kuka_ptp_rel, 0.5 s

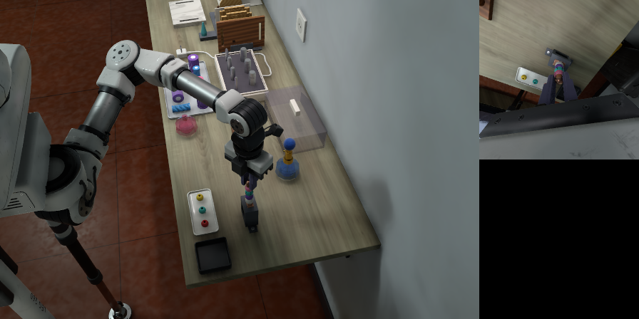R joints -63 109 80 116 69 90 -92, 662 16 160, 0 0 -100, 62 -78 0, 15. Torso joints 566. Camera 521 -637 1020, 12 64 -76, 98 -21 -3

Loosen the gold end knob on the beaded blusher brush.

PTP_REL {A1 -0.38, A2 2.48, A3 1.40, A4 0.15, A5 -1.36, A6 -2.29, A7 -57.81}
GRIP(10.5)
